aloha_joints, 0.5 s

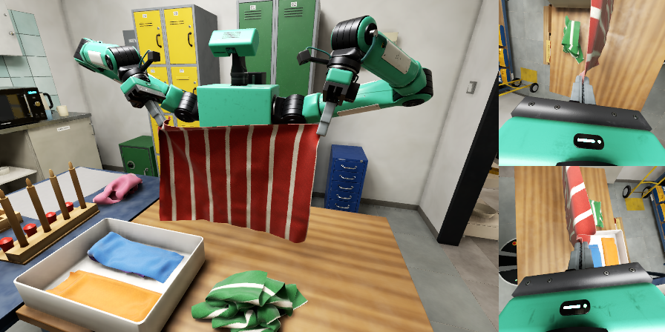R joints 137 44 -117 114 -48 44 -39, 525 -69 385, 21 62 -76, 96 0 27, 3. L joints 135 69 -108 110 111 -86 -52, 527 353 388, 30 -21 -93, -95 4 -32, 2. Torso joints 595. Base. Camera 1081 338 516, -89 -25 -38, -27 96 0
[2.362, 1.208, -1.888, 1.920, 1.933, -1.500, -0.915, 0.02, 2.392, 0.762, -2.049, 1.996, -0.841, 0.775, -0.676, 0.02, 0.595, 0.000, 0.000, 0.000]

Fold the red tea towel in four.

[2.362, 1.209, -1.887, 1.923, 1.932, -1.500, -0.915, 0.00, 2.393, 0.762, -2.049, 1.996, -0.842, 0.776, -0.675, 0.05, 0.595, 0.000, 0.000, 0.000]
